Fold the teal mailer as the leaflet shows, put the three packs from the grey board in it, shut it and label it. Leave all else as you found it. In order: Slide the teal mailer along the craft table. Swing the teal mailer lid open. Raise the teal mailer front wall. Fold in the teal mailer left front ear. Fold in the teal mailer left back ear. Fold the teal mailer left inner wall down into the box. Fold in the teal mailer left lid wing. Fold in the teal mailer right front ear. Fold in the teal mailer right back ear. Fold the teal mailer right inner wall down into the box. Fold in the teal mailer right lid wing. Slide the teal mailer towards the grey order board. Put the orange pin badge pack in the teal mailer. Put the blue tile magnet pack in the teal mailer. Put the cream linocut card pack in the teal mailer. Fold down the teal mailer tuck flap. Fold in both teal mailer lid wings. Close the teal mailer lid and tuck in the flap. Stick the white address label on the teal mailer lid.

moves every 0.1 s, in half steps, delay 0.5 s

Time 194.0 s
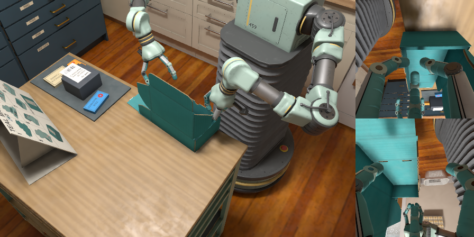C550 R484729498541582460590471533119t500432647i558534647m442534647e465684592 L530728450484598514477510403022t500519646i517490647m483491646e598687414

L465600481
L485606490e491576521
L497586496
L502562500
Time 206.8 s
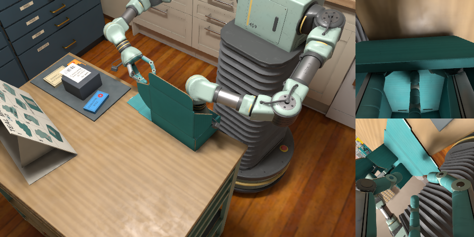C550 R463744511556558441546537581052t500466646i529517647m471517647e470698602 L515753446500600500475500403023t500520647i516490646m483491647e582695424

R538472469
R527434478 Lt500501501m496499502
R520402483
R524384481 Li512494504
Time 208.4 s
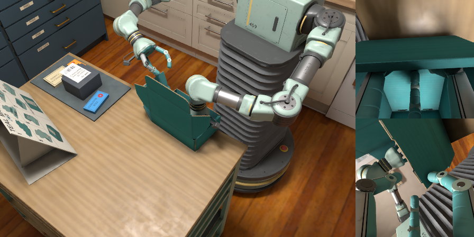C550 R484717494564537433550547573052t500466647i529517647m471517647e469698599 L515753446499600500476500403023t500520647i517490647m483491647e582695424

R516518468520502455500
R508520473526500456500i500499500 Lm497498502
R499522476531500457500i501500500 Lt500500501i510494505m497497502
R489524481533498459500i503500501
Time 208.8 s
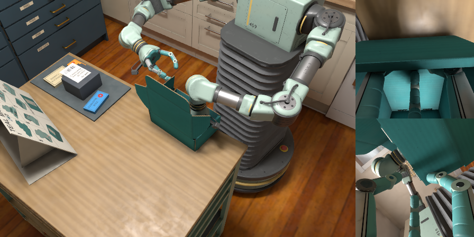C550 R491716486570514430562538569050t500466647i528516646m471517647e471707595 L515753446499600500476500403023t500519647i518490647m483491647e582695424

R481526482535498463500i505500501
R478526485535498463500i506501502 Li509494504
R476526485535498463500i507501502 Lm497496501
R476526485535498463500i508501502
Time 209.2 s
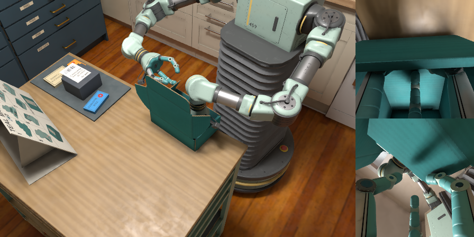C550 R492719482572505431569513572049t500466647i525516645m471517647e472711589 L515753446500600500475500403023t500519646i518491646m483492647e582695424

R476526485535496463500i508501502 Lt500501500
R476526485538496465500i508501502
R480524489537498475500i508500502 Lm498497502
R485522492537500491500i508500502
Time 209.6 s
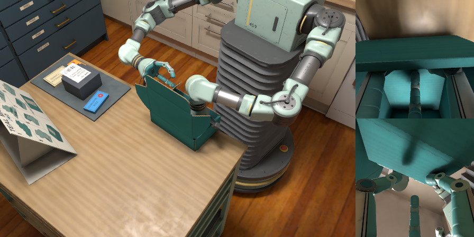C550 R488723480573503432567485572049t500466647i525516645m471517647e472712584 L515753446500600500475500403023t500519647i517490647m483491647e582695424

R489516495536502509500i508499502 Li509494505
R494514499534502526500i508499501 Lm499496502
R498516500533500536500i508498501
R500520500534500540500 Li508494504
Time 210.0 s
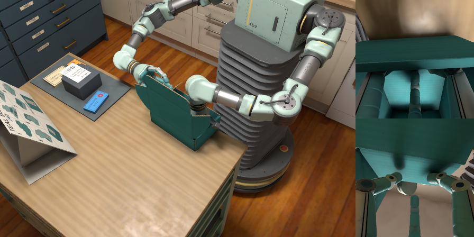C550 R484727478575501434560458568051t500466647i527518646m471517647e471712578 L515753446500600500475500403023t500519646i517490646m482491646e582695424

R502524500534500542500i508497501
R504528497534500542500
R507526495534500542500 Lm499496501
R509524493534500542500i503500501
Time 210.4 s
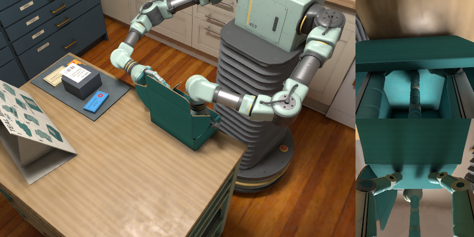C550 R482729478574519435564451559052t500466646i529519647m471517647e469706578 L515753446500600500476500403023t500519647i517491647m483491647e582695424

R511520492534500542500i497501500 Lm500496501
R511518492534500542500t500501500i494501499m503499500
R511520492534500542500t500505499i489498497m508496498 Li508494504
R511524492536500542500t500509498i487495496m513493497
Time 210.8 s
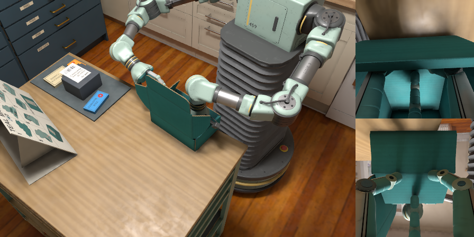C550 R482734478567546442574455550055t500466646i535515647m470517647e466698578 L515753446500600500476500403023t500519647i517491647m483491647e582695424

R511528490536500542500t500507498i490496497m512493497e496444440
R511530490536500542500t500502499i495498499m508496498 Lm501496501
R511532490534500542500t500500501i499501501m504497499 Li507494504
R513532490534500542500t500498501i502503501m502499500
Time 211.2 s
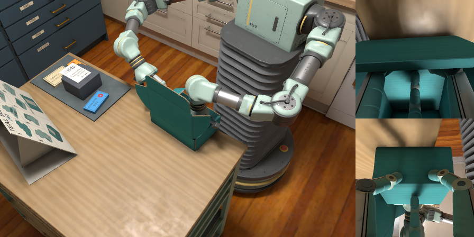C550 R483738477555569452583464543053t500467646i531516647m468518647e464689574 L515753446500600500476500403023t500519647i517490647m482491647e582695424

R513532492536500542500t500498501i502504501m499500501 Lm501496501
R511530492536500542500i502503501
R511528492536500540500t500498501i502503501
R511526492534500540500m501499500
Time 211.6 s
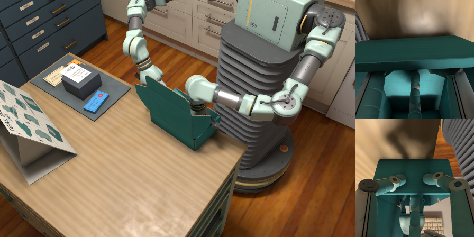C550 R483743477538586467590475537039t500473645i524512644m475515645e463681565 L515753446500600500476500403023t500519647i517490647m483490647e582695424

R509520493527500533500 Lm502496501
hold
R504506497m501500500
R502504500505500503500i500501500
